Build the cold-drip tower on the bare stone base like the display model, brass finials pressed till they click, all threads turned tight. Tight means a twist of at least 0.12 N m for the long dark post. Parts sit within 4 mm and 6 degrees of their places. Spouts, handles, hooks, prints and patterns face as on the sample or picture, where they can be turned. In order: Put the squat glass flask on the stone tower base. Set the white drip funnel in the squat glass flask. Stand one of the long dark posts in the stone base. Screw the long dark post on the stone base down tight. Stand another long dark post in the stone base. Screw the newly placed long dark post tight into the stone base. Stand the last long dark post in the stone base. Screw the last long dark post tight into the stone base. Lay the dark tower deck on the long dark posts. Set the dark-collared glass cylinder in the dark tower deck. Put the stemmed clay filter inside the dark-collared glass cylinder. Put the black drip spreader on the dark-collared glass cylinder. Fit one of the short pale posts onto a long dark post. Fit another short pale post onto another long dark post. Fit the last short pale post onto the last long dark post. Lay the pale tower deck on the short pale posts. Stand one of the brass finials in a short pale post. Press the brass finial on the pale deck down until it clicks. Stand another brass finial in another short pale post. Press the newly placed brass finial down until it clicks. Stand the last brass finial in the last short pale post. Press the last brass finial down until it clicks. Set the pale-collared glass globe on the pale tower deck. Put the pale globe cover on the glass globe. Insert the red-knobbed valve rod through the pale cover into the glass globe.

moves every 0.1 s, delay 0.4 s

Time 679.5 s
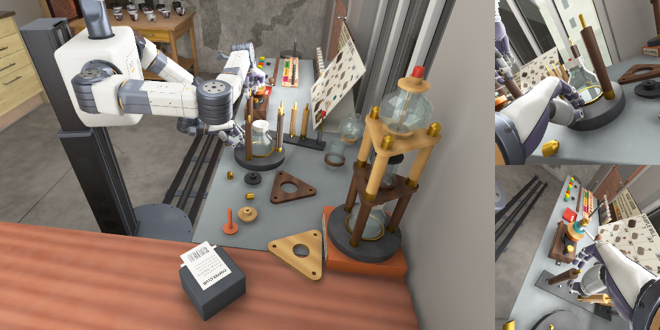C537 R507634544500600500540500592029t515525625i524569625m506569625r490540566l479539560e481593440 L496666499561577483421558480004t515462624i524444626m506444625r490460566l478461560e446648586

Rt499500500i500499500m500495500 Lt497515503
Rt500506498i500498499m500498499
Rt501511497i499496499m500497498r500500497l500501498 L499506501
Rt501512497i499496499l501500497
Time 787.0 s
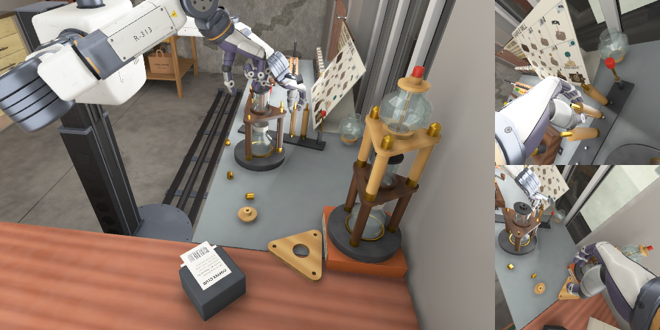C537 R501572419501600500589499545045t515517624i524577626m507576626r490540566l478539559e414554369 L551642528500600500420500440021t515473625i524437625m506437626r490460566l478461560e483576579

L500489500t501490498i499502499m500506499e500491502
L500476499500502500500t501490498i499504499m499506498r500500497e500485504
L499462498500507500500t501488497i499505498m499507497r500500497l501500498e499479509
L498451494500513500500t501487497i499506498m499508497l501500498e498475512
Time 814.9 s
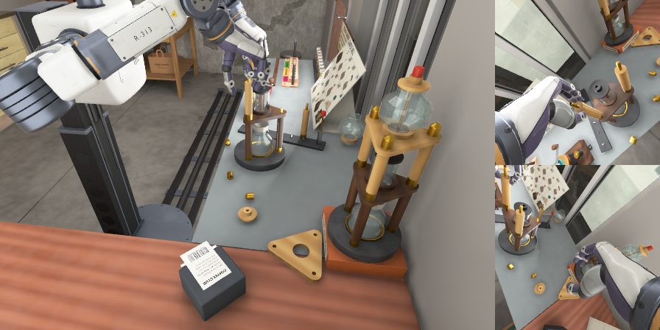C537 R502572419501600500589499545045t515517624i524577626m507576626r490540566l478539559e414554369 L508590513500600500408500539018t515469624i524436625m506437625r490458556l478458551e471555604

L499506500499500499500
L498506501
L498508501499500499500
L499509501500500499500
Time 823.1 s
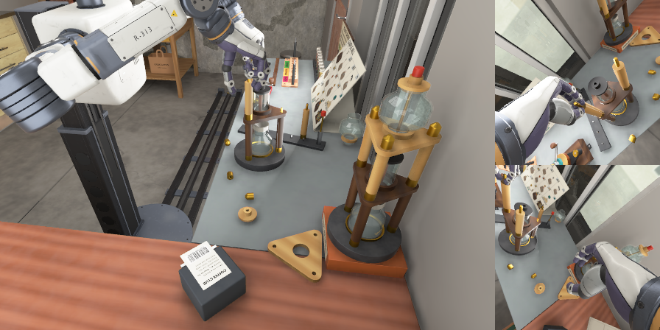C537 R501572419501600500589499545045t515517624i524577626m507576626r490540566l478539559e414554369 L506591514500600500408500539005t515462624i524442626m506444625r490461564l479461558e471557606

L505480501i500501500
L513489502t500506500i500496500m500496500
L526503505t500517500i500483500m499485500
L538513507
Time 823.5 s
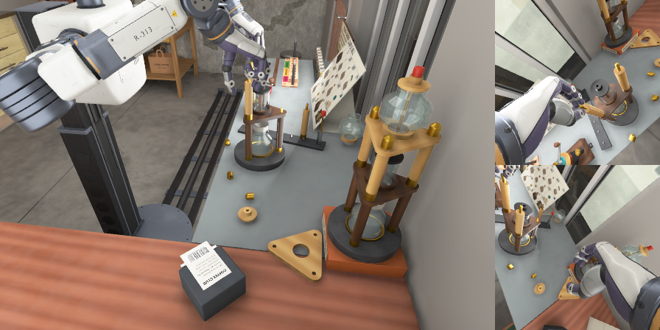C537 R501571419501600500589499545045t515517624i524577626m507576626r490540566l478539559e414554369 L506582514501600500408501539006t515463624i523443625m507441626r491460566l479461559e470552605

L546522509
L548525509e505512495
L547529508
L547531508
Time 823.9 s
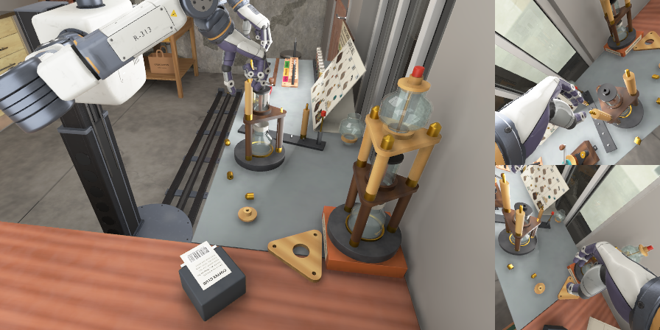C537 R501572419501600500589499545045t515517624i524577626m507576626r490540566l478539559e414554369 L515582516500600500408500539032t515476624i523430625m506429626r491459566l479461559e471554604

L545533508
L544534508
L543537508
L541538508
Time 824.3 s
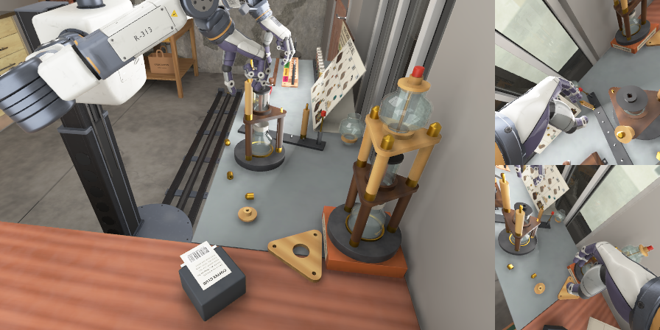C537 R501572419501600500589499545045t515517624i524577626m507576626r490540566l478539559e414554369 L534593519500600500408500540039t515480624i523426625m506426626r491459566l479461559e473559602

L537540506e508517484
L532542505e507517484
L524541504e506517486
L515537503e504517490
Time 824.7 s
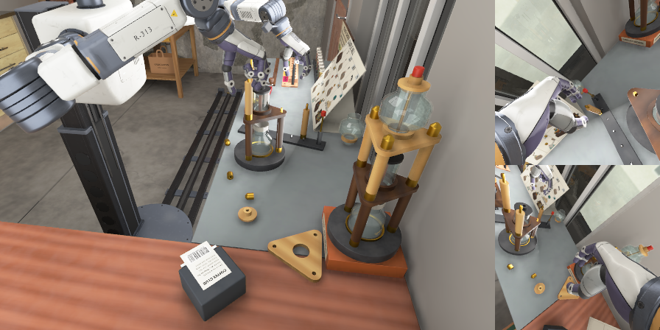C537 R502572419501600500589499545045t515517624i524577626m507576626r490540566l478539559e414554369 L553609523500600500408500539039t515480624i523426625m506426626r491459566l479461559e477567597

L508527501e501513495
L503517500e500507498
L500508500500500500500
hold
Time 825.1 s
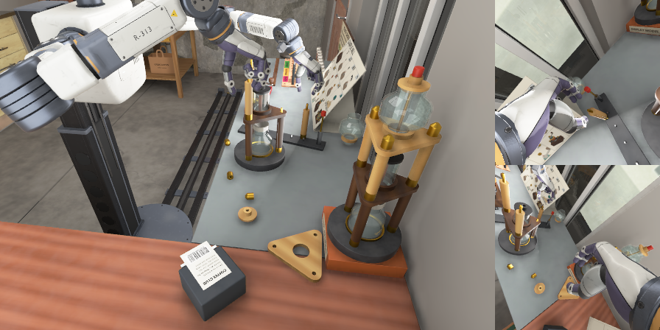C537 R502572419500600500589499545045t515517624i524577626m507576626r490540566l478539559e414554369 L562625524500600500408500540039t515480624i523426625m506426626r491459566l479461559e479574591

hold
hold
hold
hold
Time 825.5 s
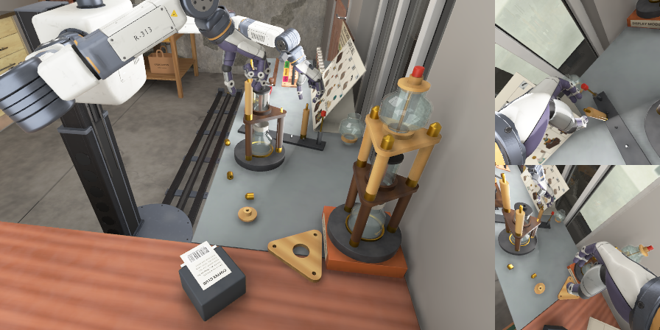C537 R501572419501600500589499545045t515517624i524577626m507576626r490540566l478539559e414554369 L562628524500600500408500540039t515480624i523426625m506426626r491459566l479461559e479575590

L500499500
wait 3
L500504500
L500509500
L500517500
L500522500
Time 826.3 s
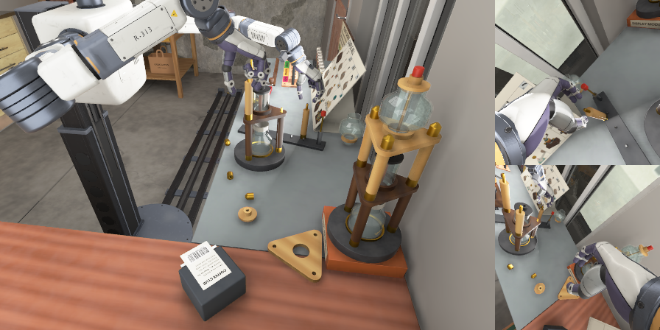C537 R501572419501600500589499545045t515517624i524577626m507576626r490540566l478539559e414554369 L562628524500600500408500540039t515480624i523426625m506426626r491459566l479461559e479575590

L500524500
L500522500t500494500i500504500m500506500
L500517500
L500512500i500504500m500506500
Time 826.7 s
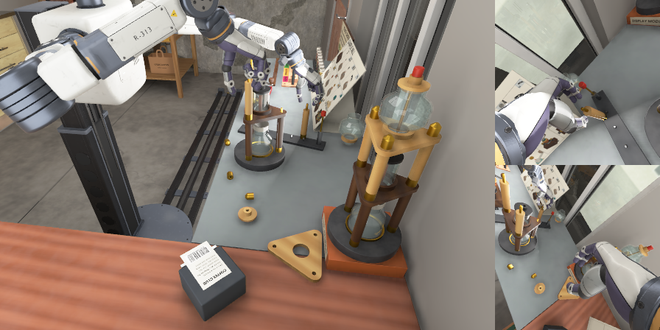C537 R501572419501600500589499545045t515517624i524577626m507576626r490540566l478539559e414554369 L562635524500600500408500540039t515480624i523426625m506426626r491459566l479461559e479578590

L500506499t500496500i500504500m500506500
Lt500497500i500504500m500506500
Lt500497500i500504500m500506499
Lt500496500i500504500m501503499
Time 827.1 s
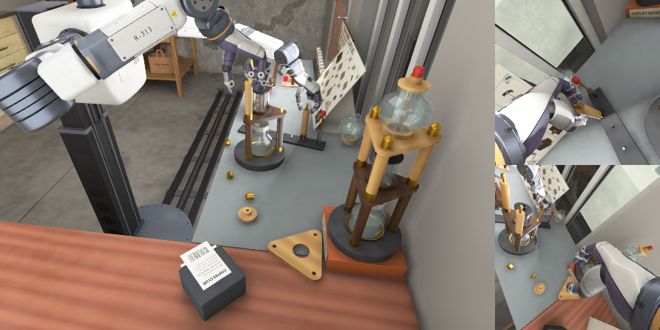C537 R501572419501600500589499545045t515517624i524577626m507576626r490540566l478539559e414554369 L562641524500600500408500540029t515475624i523430625m506432626r491459566l479461559e479582589

Lt500501500i500504500m500500499
Li500504500
Li500504500
Li500504500
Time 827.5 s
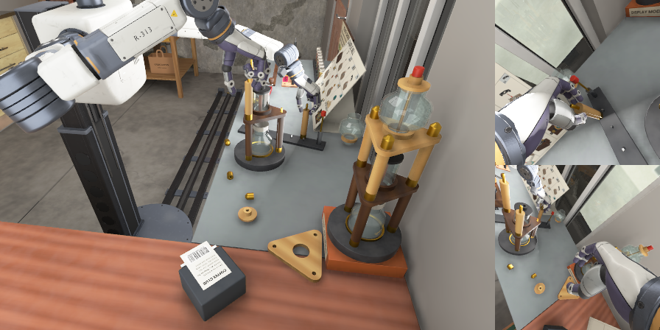C537 R501572419501600500589499545045t515517624i524577626m507576626r490540566l478539559e414554369 L562641524500600500408500540022t515473624i523435625m506437626r491459566l479461559e479582589

Li500505500
Lt500496499i500501499
Lt501490498i500502499m500503499r499500498l500500498
Lr499500497
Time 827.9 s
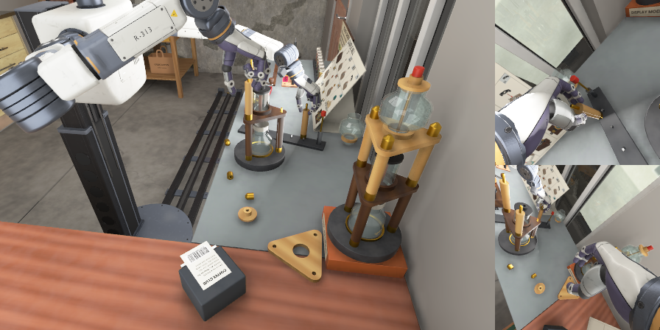C537 R501572419501600500589499545045t515517624i524577626m507576626r490540566l478539559e414554369 L562641524500600500408500540022t515474624i524439625m506437625r491459566l479461559e479582589

Li499504499l501500497
Lt501491498i499506498m500504498r500500497
Lt501490497m500505498r500500497l501499497
Li499506498
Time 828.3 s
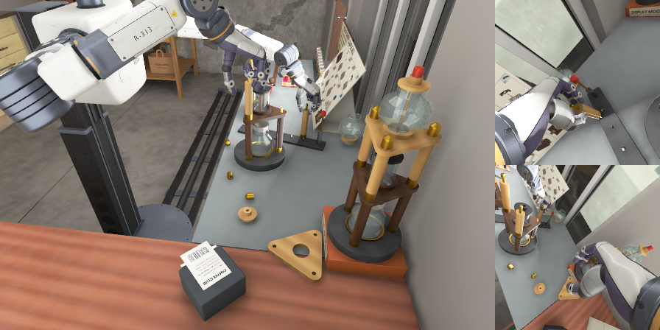C537 R502572419501600500589499545045t515517624i524577626m507576626r490540566l478539559e414554369 L562641524500600500408500540019t515472624i524439625m506437625r490459564l479461558e479582589

L500499500t501489497i499507498m500505498r500500497l500500498
L500492500l500500498
L500483500
L498468498r500499498l500499498
L494457495e502478504
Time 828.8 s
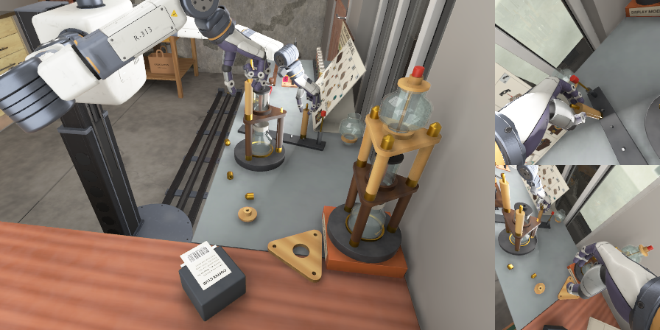C537 R502572419501600500589499545045t515517624i524577626m507576626r490540566l478539559e414554369 L562642524500600500408500540018t515471624i524439625m506437624r490460560l479460555e479582589

L489449488t501487497i498507498m500506498r500499498e501475504
L483447483t501486497i498508498m500507498r500499499l500499499e501473503
L479448478t502484496i498509497m500508498
L476451476r500499499
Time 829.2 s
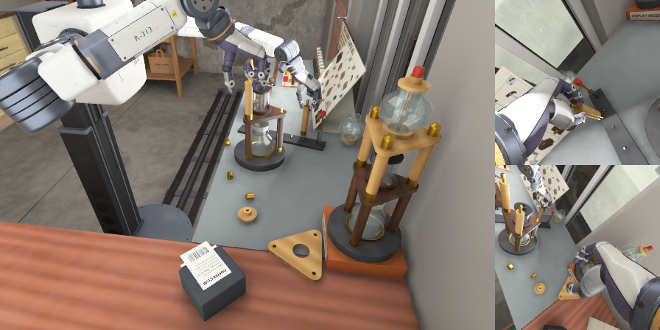C537 R502572419500600500589499545045t515517624i524577626m507576626r490540566l478539559e414554369 L562633524500600500408500539018t515471624i524440625m506437624r490459558l478460552e479577590

L474453473r500499499
L473454472
L472456470
L471459468e503474485
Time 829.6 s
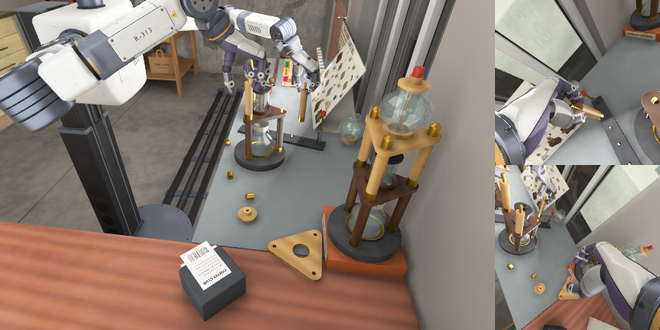C537 R502572419501600500589499545045t515517624i524577626m507576626r490540566l478539559e415554369 L555613517500600500408500539018t515471624i524440625m506438625r490458557l478459551e479567590

L472465470
L474472474
L480486480
L487497486
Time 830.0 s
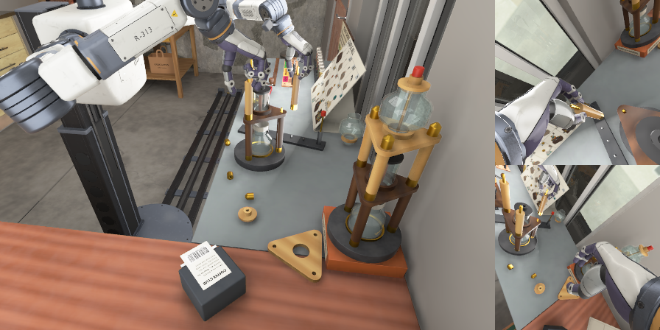C537 R502572419501600500589499545045t515517624i524577626m507576626r490540566l478539559e415554369 L544595505500600500408500539017t516471624i524440625m506438625r490458556l478459551e481558586

L494507493
L498510498
L500508500
hold
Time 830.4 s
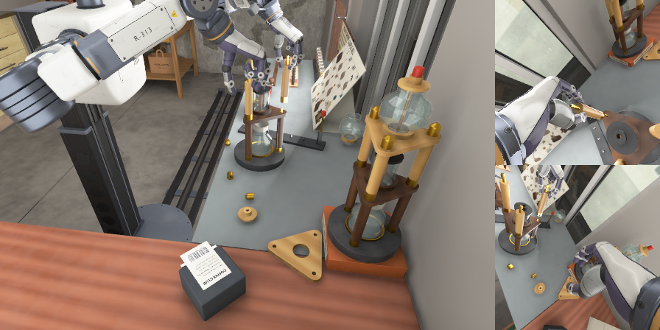C537 R501572419501600500589499545045t515517624i524577626m507576626r490540566l478539559e414554369 L534586495500600500408500539017t516471624i524440625m506438625r490458556l478459551e481554581

hold
hold
L500500500
L501501500
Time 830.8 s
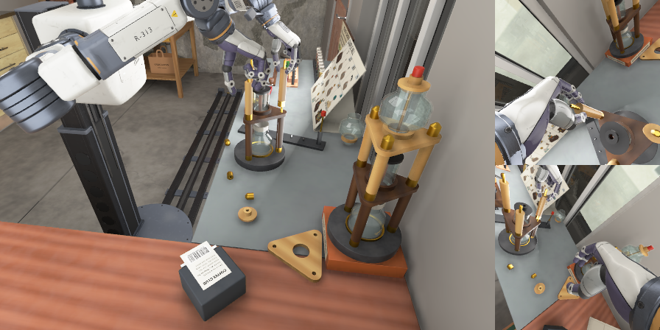C537 R502572419500600500589499545045t515517624i524577626m507576626r490540566l478539559e414554369 L534589494500600500408500540017t516471624i524440625m506438625r490458556l478459551e482555581

L501503500
L501505500
L500506500
L500506500
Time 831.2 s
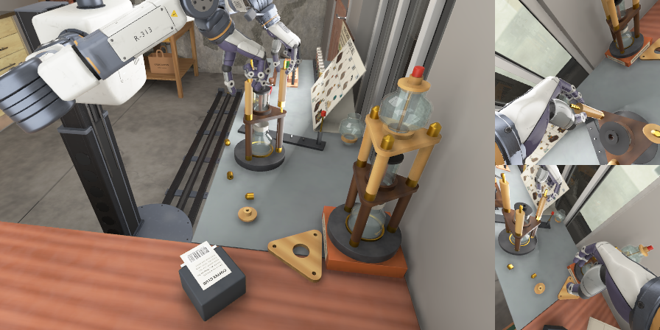C537 R502572419501600500589499545045t515517624i524577626m507576626r490540566l478539559e414554369 L534589494500600500408500540017t516471624i524440625m506438625r490458556l478459551e482555581

L499506500501500499500
L499506499
L499507499501500499500
L499508499
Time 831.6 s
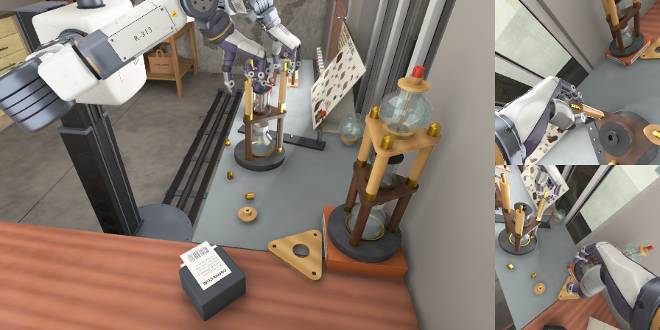C537 R502572419501600500589499545045t515517624i524577626m507576626r490540566l478539559e414554369 L534592494500600500408500540017t516471624i524440625m506438625r490458556l478459551e482557581

L500509499501500500500
L501499500500500500500
hold
L501498501500500500500
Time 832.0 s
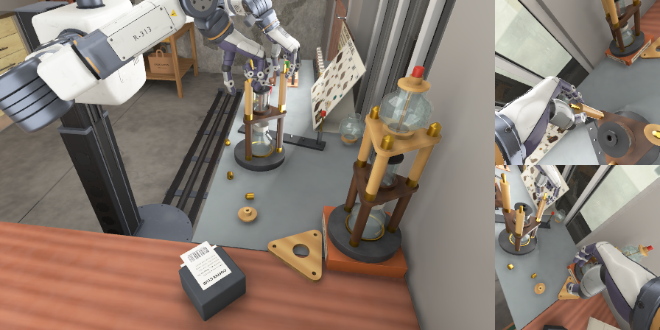C537 R501571419501600500589499545045t515517624i524577626m507576626r490540566l478539559e414554369 L534592494502600501408501540017t516471624i524440625m506438625r490458556l478459551e482557581

Lt501484495i498508497m499508496r499499500
hold
hold
L499499499501500500500t501489497i499506498m500505497
